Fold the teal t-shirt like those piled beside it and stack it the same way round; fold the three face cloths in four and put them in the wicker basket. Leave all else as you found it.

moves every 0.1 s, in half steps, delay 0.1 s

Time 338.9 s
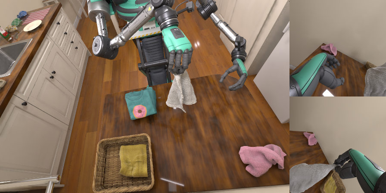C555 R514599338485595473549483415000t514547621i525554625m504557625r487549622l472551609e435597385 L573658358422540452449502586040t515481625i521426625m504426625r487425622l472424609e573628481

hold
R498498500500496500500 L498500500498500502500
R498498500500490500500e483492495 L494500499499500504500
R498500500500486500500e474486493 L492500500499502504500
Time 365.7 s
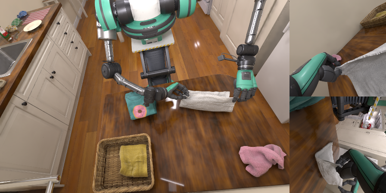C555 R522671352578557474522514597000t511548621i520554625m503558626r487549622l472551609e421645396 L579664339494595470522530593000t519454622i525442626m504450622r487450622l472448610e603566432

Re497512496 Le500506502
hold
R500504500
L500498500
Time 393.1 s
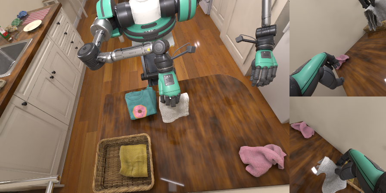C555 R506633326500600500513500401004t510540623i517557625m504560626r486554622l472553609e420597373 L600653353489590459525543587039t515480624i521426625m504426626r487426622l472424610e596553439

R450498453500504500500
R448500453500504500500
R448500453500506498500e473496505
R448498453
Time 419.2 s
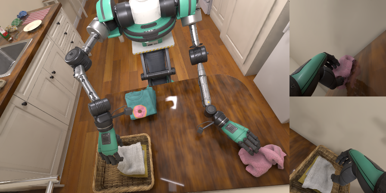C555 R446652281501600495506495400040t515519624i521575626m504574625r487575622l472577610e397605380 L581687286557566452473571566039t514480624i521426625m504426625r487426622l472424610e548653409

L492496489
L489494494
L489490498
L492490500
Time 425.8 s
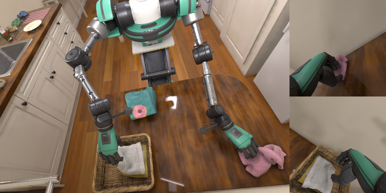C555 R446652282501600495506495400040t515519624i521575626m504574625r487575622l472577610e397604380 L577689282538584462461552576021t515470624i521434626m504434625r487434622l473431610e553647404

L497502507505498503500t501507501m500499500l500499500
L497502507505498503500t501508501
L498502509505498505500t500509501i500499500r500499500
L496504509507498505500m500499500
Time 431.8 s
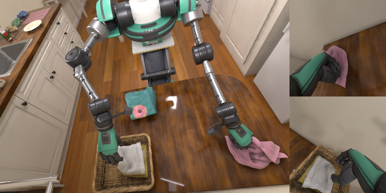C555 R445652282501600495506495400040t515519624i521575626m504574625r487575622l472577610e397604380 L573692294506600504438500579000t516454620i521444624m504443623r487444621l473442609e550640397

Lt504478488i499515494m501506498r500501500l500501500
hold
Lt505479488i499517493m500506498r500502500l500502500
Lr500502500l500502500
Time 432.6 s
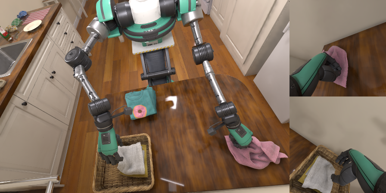C555 R445651282501600495506495400040t515519624i521575626m504574625r487575622l472577610e397604380 L573691294506600504438501579000t514455623i520445626m504447625r487450621l472448609e550641397

Lt500497501i500506500m500505500
L498502500t500504500i500499499m500496499r500492500l500494500
L496496503t501508499i500497499m500492500r500492500l501493500
L496490503502498500500t501504499i500502499m500499499r501497500l500496500
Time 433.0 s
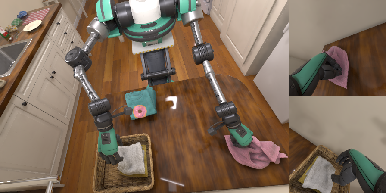C555 R445651282501600495506495400040t515519624i521575626m504574625r487575622l472577610e397604380 L573691294506600504438501579000t514457625i521446626m504447625r487449621l472448609e551641397

L496484503t501507499i500497499m500497500r501496500l500494500
L496482503i500497500m500498500r500495500l500494500
L497490505500498502500t500506500i500493500m500494500r500492500l500494500
L497494505t499503500i500496500m500496500r500496500l500496500
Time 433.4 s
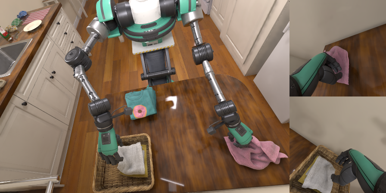C555 R445652281501600495506495400040t515519624i521575626m504574625r487575622l472577610e397604380 L572688295506600505437500578006t516464624i521443625m504443625r488443621l473441609e550641398

L495496507t500505501i500495500m500495500r500495500l500495500
L494498509500498500500e508510509
L494498509t500505500i500495500m500495500r500495500l500494500e512508510
L494500509498498500500t500503500i500497500m500497500r500497500l500497500e510508510
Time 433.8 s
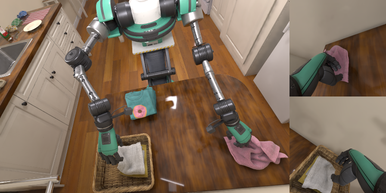C555 R445652281501600495506495400040t515519624i521575626m504574625r487575622l472577610e397604380 L571688297505600505436500577017t515469625i521438625m504437625r487437621l473435609e551642399

L494498509t500505500i500495500m500495500r500495500l500495500e508508511
L492500510t500503500i500497500m500498500r500497500l500498500e510508510
L492498510498498500500t500505500i500495500m500495500r500495500l500495500e510508508
L494498509t500503500i500498500m500498500r500498500l500498500e510506508
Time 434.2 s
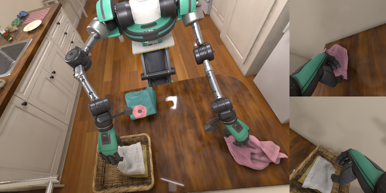C555 R446652282501600495506495400040t515519624i521575626m504574625r487575622l472577610e397604380 L569688298505600504436501577026t515473624i521433625m504433625r488432621l473431609e553644401

L494498509t500505500i500495500m500495500r500495500l500495500e510504508
L493500507t500503500i500497500m500497500r500497500l500497500e509504506
L493500507500498500500t500505500i500494500m500494500r500494500l500494500e505506505
L495500507t500504500i500496500r500496500e503506506
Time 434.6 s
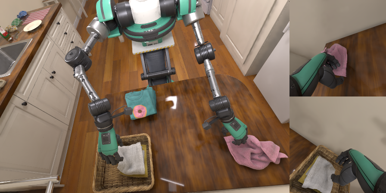C555 R446652282501600495506495400040t515519624i521575626m504574625r487575622l472577610e397604380 L568688300505600503435501576035t515478624i521428625m504428625r487428621l473426609e555645403

L497502505498498498500
L497504505496498499500
L497506505
L497508505498500498500
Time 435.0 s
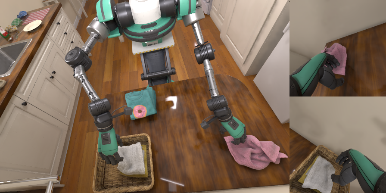C555 R446652281501600495506495400040t515519624i521575626m504574625r487575622l472577610e397605380 L567688301506600501434503575042t515481624i521425625m504424625r487424621l473422609e555647404

L498510502498498498500
L498512502496498499500
L498508502498500498500
hold
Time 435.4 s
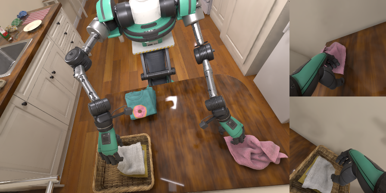C555 R446652281501600495506495400040t515519624i521575626m504574625r487575622l472577610e397605380 L566691302507600499433505574042t515481624i521425625m504424625r487424621l473422609e555648406

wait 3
L500500500
L500502500
L500504500
L500506502
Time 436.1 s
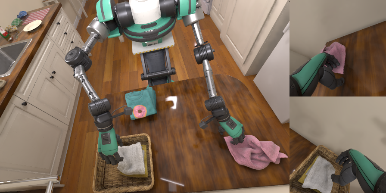C555 R446652281501600495506495400040t515519624i521575626m504574625r487575622l472577610e397605380 L566691302507600499433505574042t515481624i521425625m504424625r487424621l473422609e555649406

L500506502
L500506502
hold
Lm501501500
hold
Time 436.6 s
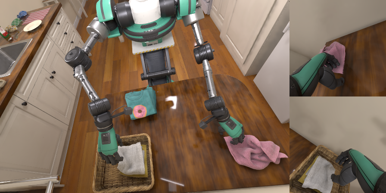C555 R445651282501600495506495400040t515519624i521575626m504574625r487575622l472577610e397605380 L566691302507600499433506574042t515481624i521425625m504425625r487424621l473422609e555649406

hold
L500506500r500502500l500501500
Lt500495500i500502500m500501500r500506500l500505500
L502506500502500502500t501491499i500504500m500502500
L502506500t501486497i500506499m500503499l500504500
L502506500502498502500t501490498m500503499r500502500l500503500
Lt500505501i500500501m499501500r500497500l500498500
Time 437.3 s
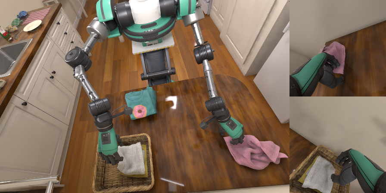C555 R445652282501600495506495400040t515519624i521575626m504574625r487575622l472577610e397605380 L567692301506600499433505574032t515474623i521427625m504427625r487430621l473427609e555648406

L500506500502500502500t499508502i500500501m499501501r500498500l500498500
L502506500t500502501m500500501r500502500l500502500
Lt500493499i500502500m500501500r500504500l500504500
L502506500t500501500i500500501m500501500r500501500l500501500
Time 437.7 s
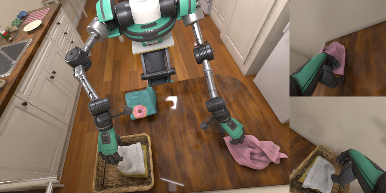C555 R445651282501600495506495400040t515519624i521575626m504574625r487575622l472577610e397605380 L567691301506600500433504574033t515476624i521430625m504429625r487428621l473426609e555648405

L502506500t500502500i500499500m500499500r500499500l500499500
L502508500t500505501i500499500m500501501
L502506500502500502500i501500500m500499501r500501500l500501500
L502506500505500503500t500496500i500502500m500500501r500505500l500505500
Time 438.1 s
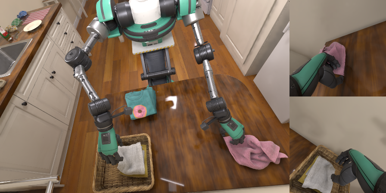C555 R445651282501600495506495400040t515519624i521575626m504574625r487575622l472577610e397605380 L567692301506600500433504574030t515475624i521431625m504430625r487430622l472428609e555647405

L504506499507500507500t500498500i500500501m500502500r500501500l500501500
L504506499510500508500t500496499m500501500r500504500l500504500
L502506500509500506500t500493499i500503500m500502500r500503500l500503500
L502506500510498508500t501489497i500504499m500503499r500504500l500504500
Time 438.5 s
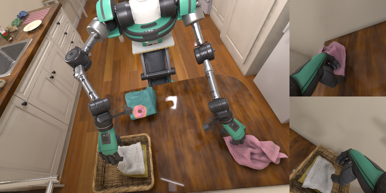C555 R445651282501600495506495400040t515519624i521575626m504574625r487575622l472577610e397605380 L568691300503600503433499574027t515474624i521433625m504432625r487433622l472431609e555645403

L502506500510498508500i500504499r500503500
L502506500510500508500t500494499i500504499m500503500r500502500l500502500
L502504500510500508500t500499500i500501500r500502500l500502500
L500504500510500508500t499510503i500496501m500499501r500496500l500496500
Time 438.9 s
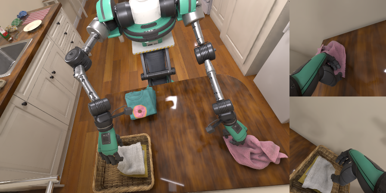C555 R446652282501600495506495400040t515519624i521575626m504574625r487575622l472577610e397605380 L568691300498600509433492574013t516463621i521437624m504435624r487437622l472435609e554642399

L500506500510500508500t499508502r500497500l500498500
L502506500510500508500t499508502i500496502m500498501r500497500l500497500
L502506500507500507500i500496502r500499500
Li501495502
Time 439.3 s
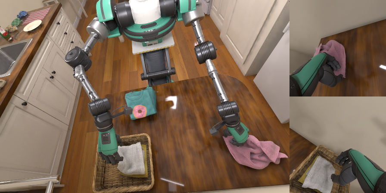C555 R445651282501600495506495400040t515519624i521575626m504574625r487575622l472577610e397605380 L568691300492599515433484573020t515471624i521437624m504435624r487434622l472433609e554638396

Lm500498502
L500508500502500502500i501494501
Li501493502
Lm500497501
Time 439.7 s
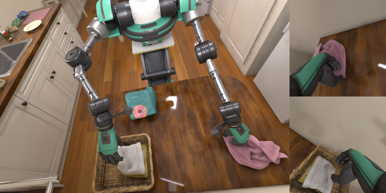C555 R445651282501600495506495400040t515519624i521575626m504574625r487575622l472577610e397605380 L568691299491598516434482573021t515472624i521437625m504435625r487434622l472432609e553637395

L500500498500500500500t500501500i500491502m500495501r500499500l500498500
L500496500t500502500i500489501m500494501r500497500l500497500
L500494500498502498500t500501500i500492501r500499500l500499500
L502488500497502496500t500504500i500491500m500496500r500496500l500496500
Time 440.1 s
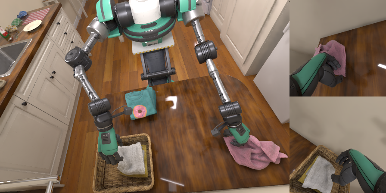C555 R445652282501600495506495400040t515519624i521575626m504574625r487575622l472577610e397605380 L568690299491598516434482573027t515473624i521431626m504432626r487433622l472431609e553636395

L502484500495502495500t500502500i500496500m500500499r500499500l500498500
L504486497493502495500t500506500i500496499m500497499r500494500l500494500
L503494495495502497500t500502500i500504499m500500499r500498500l500498500
L503496493496502499500t501506500i500500499m500495500r500494500l500494500
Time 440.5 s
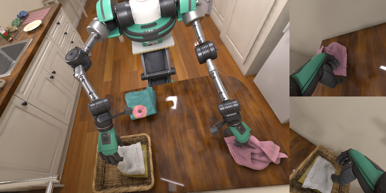C555 R446651281501600495506495400040t515519624i521575626m504574625r487575622l472577610e397605380 L569687299494599513434487574035t514476624i521424626m504429626r487430622l472427609e554639397

L502496491493502497500t501502500i500502500m500498500r500498500l500498500
L506500491493502497500t500506500i500496500m500494500r500494500l500494500
L506498489493502497500t500502500i500499500m500499500r500499500l500499500
L506498489493502497500t500506500i500495500m500494500r500494500l500494500
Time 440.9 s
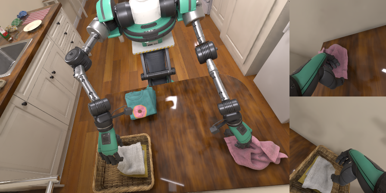C555 R446652281501600495506495400040t515519624i521575626m504574625r487575622l472577610e397605380 L570687297496600509435491576041t515481624i521425626m504425625r487425622l472422610e555639397

L506498491495502497500t500501500i500499500m500499500r500499500l500499500
L506500491495502497500t500506500i500494500m500494500r500494500l500494500
L506500491493502497500t500501500i500499500m500499500r500499500l500500499
L506500491t500507500i500494500m500494500r500494500l500494500
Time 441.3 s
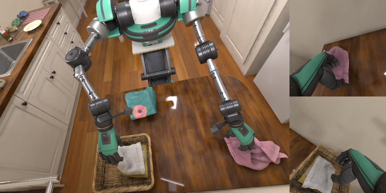C555 R446652281501600495506495400040t515519624i521575626m504574625r487575622l472577610e397605380 L571687294498600505436495577049t515485624i521421625m504421625r487421622l472418610e555638397

L505500493494502499500t500501500i500499500m500499500r500499500l500499500
L503500495t500506500i500495500m500495500r500495500l500495500
L504506497498500498500t500501500i500499500m500499500r500499500l500500499
L503506495497500496500t500504500i500496500m500496500r500496500l500497500
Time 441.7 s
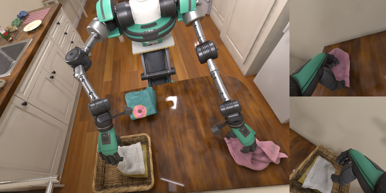C555 R446652281501600495506495400040t515519624i521575626m504574625r487575622l472577610e397605380 L572687293499600501437499578057t515489624i521417626m504417625r487417622l472414610e555639397

L502510498t500501500i500499500m500499500r500499500l500499500
L502516500t500503500i500497500m500497500r500497500l501499500
L502516500l501499500
L500510500498500498500
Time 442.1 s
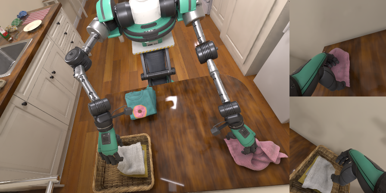C555 R445652281501600495506495400040t515519624i521575626m504574625r487575622l472577610e397605380 L573690292501600500437500578063t515492624i521414626m504414625r487414622l472411609e555638397

L500504500
hold
hold
hold
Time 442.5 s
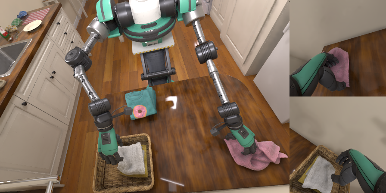C555 R446652282501600495506495400040t515519624i521575626m504574625r487575622l472577610e397605380 L573691292502600499437502578066t515494624i521413626m504413625r487412622l473410609e555639397

L500502500
L500506500
L500506500
L500508502
hold
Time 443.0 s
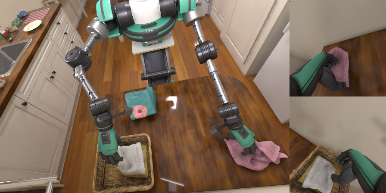C555 R445651282501600495506495400040t515519624i521575626m504574625r487575622l472577610e397604380 L573691291502600499437502578067t514494624i521413626m504413625r487412622l473410609e555639397

Lt501500500i499500500m500499500
hold
L500510502t501498500i500501500m500501500r500501500l500501500
Lt501495500i500502500r500506500l500506500
L500508502t501488500i500505500m500503500
Lt501482499i500509500m500505500
Lt501482499i500509500m500506500r500503500l499502500
L500510502t501483498i500510499m500507499r500504500l500504500
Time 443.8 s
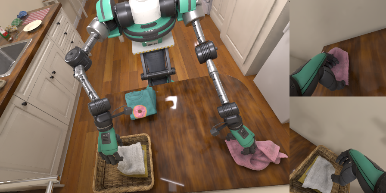C555 R445651282501600495506495400040t515519624i521575626m504574625r487575622l472577610e397605380 L573691292502600499437502578057t515487624i521416625m504415625r487418622l473416609e555639397

Lt501490498i500508499m500507499r500506500l500506500
Lt500497500i500504500m500504500r500504500l500504500
Lt500507502i500499501m500500501r501500500l500499500
Lt499514502i500495501m500497501r500496500l500496500
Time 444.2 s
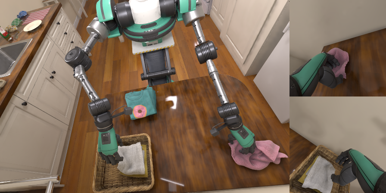C555 R445651282501600495506495400040t515519624i521575626m504574625r487575622l472577610e397605380 L573692291502600498437502578034t516472622i521425625m504422624r487423622l473421609e555639397

Lt499515502l500496500
Lt500514501i500495500m500497501
L500510502t500512501i500496500m500497501
Lt500510500
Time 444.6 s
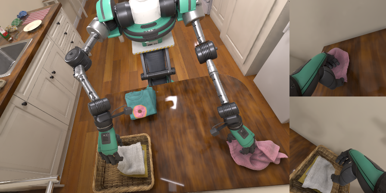C555 R445651282501600495506495400040t515519624i521575626m504574625r487575622l472577610e397605380 L573691291502600498437502578047t515483624i521421626m504420625r487419622l473417609e555639397

Lt500504500i500501500m500501500r500502500l500502500
Lt501494500i500503500r500506500l500506500
Lt501485498i500507499m500503499
Lt502477497i500510499m500505499
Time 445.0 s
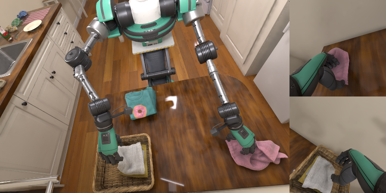C555 R445651282501600495506495400040t515519624i521575626m504574625r487575622l472577610e397605380 L573691291502600499437502578054t514488624i521420626m504420625r487421622l473419609e555638397

Lt502475495i500511498m500506499
Lt502481496i500510499m500507500r500503500l500503500
Lt500493499m500506500r500506500l500505500
Lt499502501i500503500r500507500l500506500
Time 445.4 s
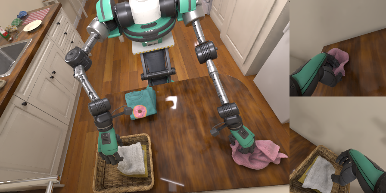C555 R445652282501600495506495400040t515519624i521575626m504574625r487575622l472577610e397605380 L573692291502600498437502578020t516463620i521430624m504426624r487425622l473424609e554639397

Lt499505502i500502500m500503500r500506500l500506500
L498510502t499506502i500500501r500503500l500503500
Lt499509503i500498501m500500501r500499500l500499500
Lt499512503i500496501m500499501r500496500l500496500
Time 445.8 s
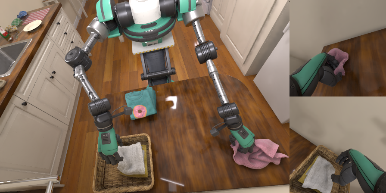C555 R445651282501600495506495400040t515519624i521575626m504574625r487575622l472577610e397605380 L573692291502600498437503578018t516464621i521433624m504430624r487433622l472430609e554639397

Lt500512502m500498501
Lt500512502i501496501m500498501
Lt500511501i501496501
Lt500510501m500498501
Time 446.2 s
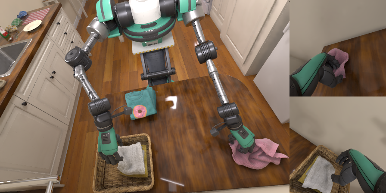C555 R445651282501600495506495400040t515519624i521575626m504574625r487575622l472577610e397605380 L573691291502600498437503578028t515473623i521431625m504430625r487429622l472427609e554638397

Lt500509501
L501512504
Lm500498501
Lt500499500i500502500m500502500r500502500l500502500
Lt501493499i499504499r500506500l500506500
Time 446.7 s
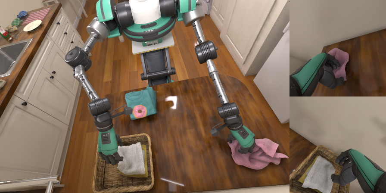C555 R445651282501600495506495400040t515519624i521575626m504574625r487575622l472577610e397605380 L573691291502600498437502578035t515479624i521429625m504429625r487429622l472427609e554638397

L501510504t502482496i499509498m500504499
Lt503474493i499513497m500506498
Lt503471490i500515496m500508498r500502500l500502500
Lt502481493i500512497m500507498r500503500l500503500
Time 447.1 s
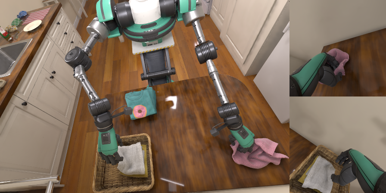C555 R445652282501600495506495400040t515519624i521575626m504574625r487575622l472577610e397605380 L573692291502600499437502578009t517460620i520439623m504434624r487435622l472432609e554639397

Lt501487495i500511497m500507499r500504500l500505500
L498508502t501489496i499510497r500504500l500505500
Lt501487494i499512496m501506499r500504500l500504500
Lt501487495i499512497m501506499r500504500l500503500
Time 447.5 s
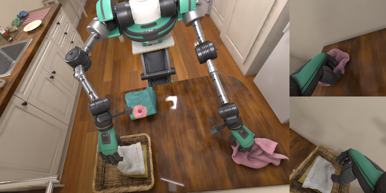C555 R445651282501600495506495400040t515519624i521575626m504574625r487575622l472577610e397605380 L573692291502600498437502578003t517457620i521440624m504438624r487439622l472437609e554639397

Lt502482491i500516495m501508498l500503500
Lt502481491
Lt502478489i500518493m500509497r500502500l500503500
Lt502477488m500510497r500502500
Lt502477488i498518493r500503500
Lt502476488i498519493l500501500
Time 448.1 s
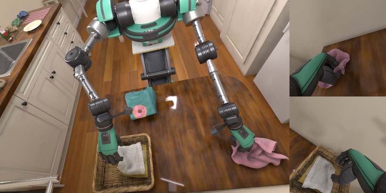C555 R445651282501600495506495400040t515519624i521575626m504574625r487575622l472577610e397605380 L573692291502600498437503578002t518457620i522441625m504440624r487443622l472442609e554639397

Lm500510496l500501500
L501510504t503475487i500520492m500511496r500501500l500502500
Lr500502500
Lt502474486l500502500
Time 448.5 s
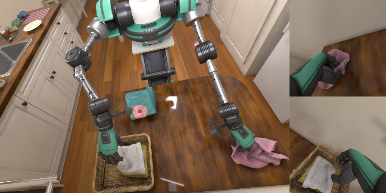C555 R445651282501600495506495400040t515519624i521575626m504574625r487575622l472577610e397605380 L573691291502600498437503578001t518457621i523441625m503440625r487445622l472444609e554639397

L498510502m501512495
L498508502i495520492
hold
Lr500501500
Lt502473486i497521491l500501500
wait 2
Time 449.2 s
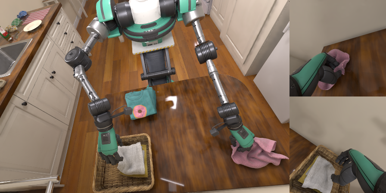C555 R445651282501600495506495400040t515519624i521575626m504574625r487575622l472577610e397605380 L573691291502600498437503578001t517457621i521441626m503441625r487448622l472445609e554639397

Lt504473485i501522491m501512495r500501500
hold
R502494500 L501504504t503472485l500501500
R500480500e507506505 L500490502t501471485i493520491m502513495r500501500e492480500
